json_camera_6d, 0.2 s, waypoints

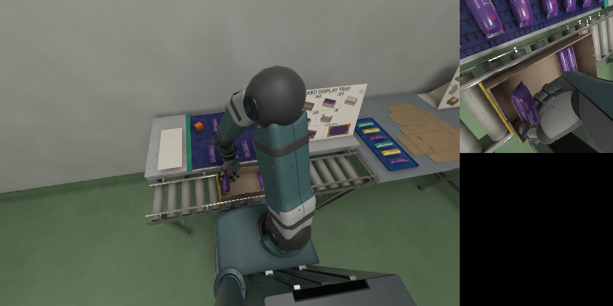R -17 125 746, -40 86 33, 80 15 58, 29, tips 16 23 124, 21 67 126, 4 67 125. Base. Head -7 56. Camera 1610, 0 -56 -83
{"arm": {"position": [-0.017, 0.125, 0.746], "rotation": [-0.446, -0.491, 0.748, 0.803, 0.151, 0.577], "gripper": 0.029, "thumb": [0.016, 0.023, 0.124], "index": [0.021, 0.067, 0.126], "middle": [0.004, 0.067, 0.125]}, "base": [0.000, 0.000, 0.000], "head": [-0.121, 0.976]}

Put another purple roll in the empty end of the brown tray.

{"arm": {"position": [-0.017, 0.131, 0.754], "rotation": [-0.439, -0.500, 0.746, 0.804, 0.151, 0.574], "gripper": 0.014, "thumb": [0.017, 0.033, 0.122], "index": [0.021, 0.059, 0.124], "middle": [0.004, 0.064, 0.124]}, "base": [0.000, 0.000, 0.000], "head": [-0.121, 0.976]}
